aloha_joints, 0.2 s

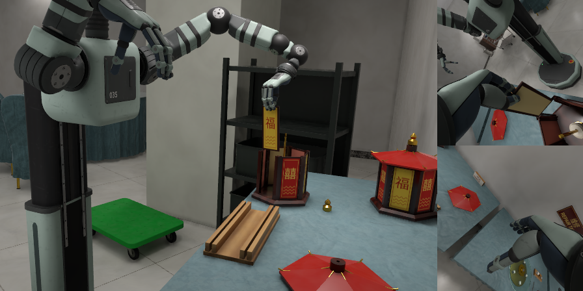R joints 157 -14 -68 113 -65 -22 -7, 428 -365 460, 0 0 -100, 100 0 0, 81, tips 13 -10 103, 18 89 104, 3 90 105, -11 90 102. L joints 137 34 4 72 3 -91 -142, 472 344 329, 2 -8 -100, 56 83 -5, 0, tips 13 -33 104, 17 -46 105, 3 -45 105, -10 -43 102. Torso joints 836. Base. Camera 783 -920 487, -35 91 -22, 93 37 4
[2.390, 0.600, 0.077, 1.255, 0.044, -1.592, -2.477, 0.00, 0.013, -0.033, 0.104, 0.017, -0.046, 0.105, 0.003, -0.045, 0.105, -0.010, -0.043, 0.102, 2.745, -0.246, -1.181, 1.967, -1.142, -0.377, -0.131, 1.00, 0.013, -0.010, 0.103, 0.018, 0.089, 0.104, 0.003, 0.090, 0.105, -0.011, 0.090, 0.102, 0.836, 0.000, 0.000, 0.000]

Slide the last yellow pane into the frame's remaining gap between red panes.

[2.392, 0.586, 0.064, 1.274, 0.021, -1.585, -2.501, 0.00, 0.012, -0.042, 0.101, 0.017, -0.040, 0.103, 0.003, -0.044, 0.105, -0.010, -0.042, 0.101, 2.745, -0.245, -1.182, 1.967, -1.142, -0.377, -0.131, 1.00, 0.013, -0.010, 0.103, 0.018, 0.089, 0.104, 0.003, 0.090, 0.105, -0.011, 0.090, 0.102, 0.836, 0.000, 0.000, 0.000]
